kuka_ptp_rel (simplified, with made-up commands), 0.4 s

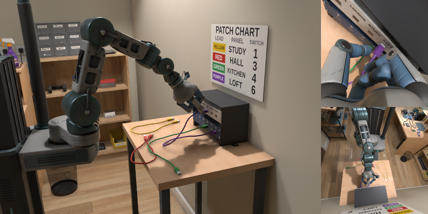R joints 62 -82 11 116 8 15 98, 616 -23 977, 61 7 -79, 12 -99 0, 23, tips 0 -22 155, -15 0 130, 0 21 157, 23 0 97. Torso joints 565. Base. Camera 233 -1149 1372, 18 94 -30, 98 -20 -4

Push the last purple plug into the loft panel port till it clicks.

GRIP(17.1)
SET_thumb({thumb_x 0.0, thumb_y 1.0, thumb_z 1.1})
SET_middle({middle_x 0.0, middle_y -2.2, middle_z 0.0})
